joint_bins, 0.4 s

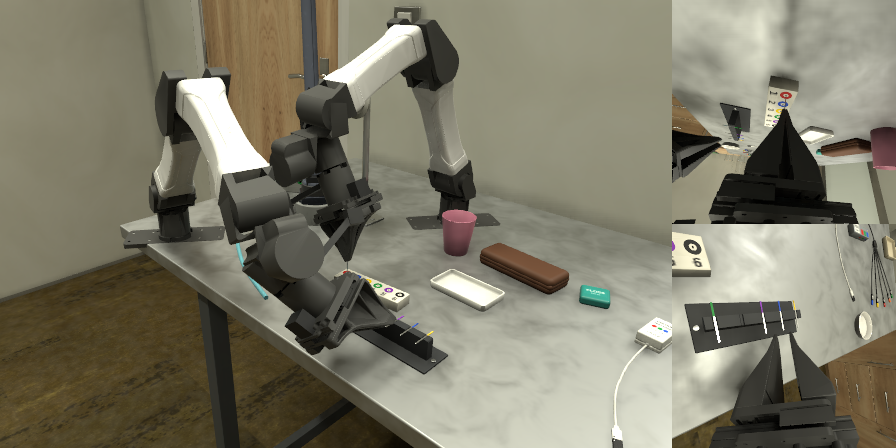R joints 24 45 76 27 53 77, 496 46 60, 14 73 -67, 61 46 64, 15. L joints 57 23 92 70 118 100, 291 24 52, 35 32 -88, -67 74 0, 0. Camera 1060 -93 453, -91 12 -40, 13 99 0

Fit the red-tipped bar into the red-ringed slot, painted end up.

128 128 128 128 128 128 48 129 125 136 119 131 128 0
